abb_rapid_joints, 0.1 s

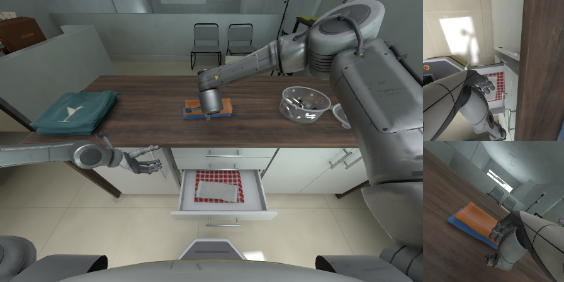R joints 104 30 -105 89 -129 59 -78, 707 19 927, 24 0 -97, 97 1 24, 36, tips 14 25 134, 24 77 135, 6 77 135, -11 77 131. L joints 54 89 -88 120 -81 18 -31, 490 239 875, 51 -82 -23, 12 -20 97, 89, tips 10 2 134, 25 -103 135, 6 -103 135, -12 -104 132. Torso joints 683. Base. Head 0 49. Camera 134 2 1378, 66 0 -75, 0 -100 0
T_ROB_R: MoveAbsJ [104.2,29.6,-105.2,88.5,-129.4,58.8,-78.1], vmax, fine, tool0;
T_ROB_R: g_MoveTo 35.7;
T_ROB_R: Set_thumb [14.3,24.8,134.0];
T_ROB_R: Set_index [24.5,76.6,135.3];
T_ROB_R: Set_middle [6.5,76.8,135.2];
T_ROB_R: Set_ring [-11.1,77.1,131.3];
T_ROB_L: MoveAbsJ [54.4,89.3,-87.9,119.8,-80.8,17.8,-31.3], vmax, fine, tool0;
T_ROB_L: g_MoveTo 89.1;
T_ROB_L: Set_thumb [10.0,1.9,134.2];
T_ROB_L: Set_index [25.0,-103.4,135.3];
T_ROB_L: Set_middle [6.3,-103.4,135.2];
T_ROB_L: Set_ring [-11.8,-104.3,131.5];
Set_torso [682.5];
Set_base [0.0,0.0,0.0];
Set_head [0.0,48.7];

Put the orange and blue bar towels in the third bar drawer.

T_ROB_R: MoveAbsJ [103.5,29.1,-105.2,86.4,-130.5,57.7,-78.3], vmax, fine, tool0;
T_ROB_R: g_MoveTo 40.7;
T_ROB_R: Set_thumb [13.3,20.8,134.0];
T_ROB_R: Set_index [24.5,80.6,135.3];
T_ROB_R: Set_middle [6.5,80.8,135.2];
T_ROB_R: Set_ring [-11.1,81.1,131.3];
T_ROB_L: MoveAbsJ [54.3,89.3,-87.8,119.7,-80.6,17.8,-31.5], vmax, fine, tool0;
T_ROB_L: g_MoveTo 88.9;
T_ROB_L: Set_thumb [9.6,1.8,134.1];
T_ROB_L: Set_index [25.0,-103.7,135.3];
T_ROB_L: Set_middle [6.3,-103.5,135.2];
T_ROB_L: Set_ring [-11.7,-104.4,131.5];
Set_base [-0.1,0.0,0.0];
Set_head [0.1,48.6];
